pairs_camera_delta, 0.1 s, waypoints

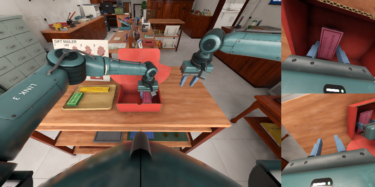R 234 -50 478, -1 59 80, -100 -1 0, 40. L 39 19 602, 0 63 78, -100 0 -1, 54. Base. Head 0 46. Camera 479, 0 -70 -71

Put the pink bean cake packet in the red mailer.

R: position x=+0 y=+0 z=+0 rotation rx=+0.5 ry=-0.1 rz=+0.2 | L: position x=+0 y=+11 z=+11 rotation rx=+0.1 ry=+0.7 rz=+0.0 grip=-9 | base forward=+0 left=+0 turn_left=+0.0 | head pan=+0.0 tilt=-0.8
